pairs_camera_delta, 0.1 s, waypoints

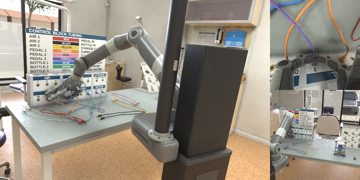R -463 57 1281, -51 78 38, -65 -6 -76, 4, tips 0 -15 157, 30 126 156, 0 12 159, -30 123 159. Base. Camera 1283, 10 -97 -24

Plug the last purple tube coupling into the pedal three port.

position x=+0 y=+0 z=+1 rotation rx=+0.1 ry=-0.1 rz=+0.0 grip=+20 thumb thumb_x=+0 thumb_y=-9 thumb_z=+1 index index_x=+0 index_y=-1 index_z=+1 middle middle_x=+0 middle_y=+11 middle_z=+0 ring ring_x=+0 ring_y=+2 ring_z=-2 | base forward=-1 left=+0 turn_left=+0.0
